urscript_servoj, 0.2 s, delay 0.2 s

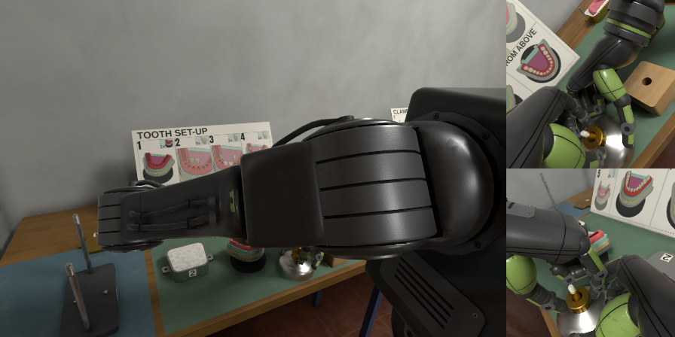R joints 41 23 -71 94 89 -41 13, 333 113 27, -59 52 -62, 67 74 0, 46, tips 17 5 125, 16 87 125, 7 44 65, -10 43 58, -22 41 52. L joints 55 47 -92 142 17 -90 87, 324 118 49, -1 0 -100, -99 12 1, 14, tips 15 -27 124, 15 -69 125, 6 -43 72, -10 -40 64, -21 -39 58. Torso joints 473. Base. Camera -128 351 482, 89 -22 -41, -23 -97 4
servoj([0.7070, 0.4096, -1.2406, 1.6440, 1.5462, -0.7094, 0.2243]) # right
rq_move(134) # right
set_thumb([0.017, 0.005, 0.125]) # right
set_index([0.016, 0.087, 0.125]) # right
set_middle([0.007, 0.044, 0.065]) # right
set_ring([-0.010, 0.043, 0.058]) # right
set_little([-0.022, 0.041, 0.052]) # right
servoj([0.9630, 0.8256, -1.6038, 2.4766, 0.3004, -1.5680, 1.5173]) # left
rq_move(218) # left
set_thumb([0.015, -0.027, 0.124]) # left
set_index([0.015, -0.069, 0.125]) # left
set_middle([0.006, -0.043, 0.072]) # left
set_ring([-0.010, -0.040, 0.064]) # left
set_little([-0.021, -0.039, 0.058]) # left
set_torso([0.473])
set_base([0.000, 0.000, 0.0000])

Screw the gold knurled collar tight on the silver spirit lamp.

servoj([0.7031, 0.4089, -1.2428, 1.6390, 1.5441, -0.7081, 0.2147]) # right
rq_move(175) # right
set_thumb([0.011, 0.012, 0.125]) # right
set_index([0.016, 0.081, 0.125]) # right
set_ring([-0.010, 0.043, 0.057]) # right
set_little([-0.021, 0.041, 0.052]) # right
servoj([1.1805, 1.0546, -1.7303, 2.3743, 0.6780, -0.8373, 0.6971]) # left
rq_move(255) # left
set_thumb([0.016, -0.043, 0.119]) # left
set_index([0.017, -0.054, 0.121]) # left
set_middle([0.006, -0.043, 0.068]) # left
set_ring([-0.010, -0.040, 0.060]) # left
set_little([-0.020, -0.040, 0.054]) # left
set_base([0.000, 0.000, -0.0002])
